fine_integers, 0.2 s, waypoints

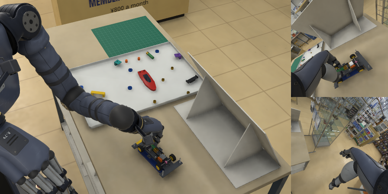R 473 -189 468, 0 0 -100, 100 0 0, 96, tips 15 -12 123, 21 106 124, 4 106 125, -13 107 122, -28 104 102. L 508 243 80, 3 -1 -100, -43 -90 0, 2, tips 15 -34 124, 16 -57 125, 7 -45 63, -10 -43 56, -22 -41 51. Base. Camera 789 -418 1010, -30 65 -70, 91 42 0
47279,-18928,46760,-22222,-22193,15,9600,1494,-1206,12306,2111,10565,12424,395,10633,12532,-1254,10669,12163,-2810,10437,10222,50800,24335,7964,30570,-6974,461,202,1516,-3391,12385,1594,-5725,12497,689,-4462,6295,-1010,-4319,5554,-2178,-4144,5107,0,0,0

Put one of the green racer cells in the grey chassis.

47237,-18927,46783,-22224,-22196,10,9600,1492,-1200,12307,2112,10562,12425,393,10631,12533,-1256,10666,12164,-2811,10436,10223,50719,24429,7258,30452,-6807,1305,23,1620,-4409,12084,1790,-4829,12211,686,-4460,6282,-1025,-4351,5525,-2136,-4141,5112,6,1,-4
